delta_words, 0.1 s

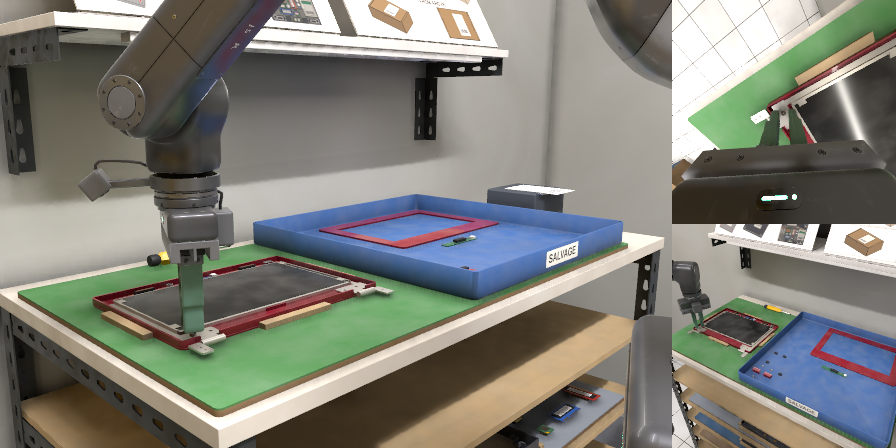R -153 228 647, 0 100 0, -32 0 95, 13. Base. Camera 1064, 0 20 98, 100 0 0

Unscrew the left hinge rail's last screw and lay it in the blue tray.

R right 0 cw 27 B500500500
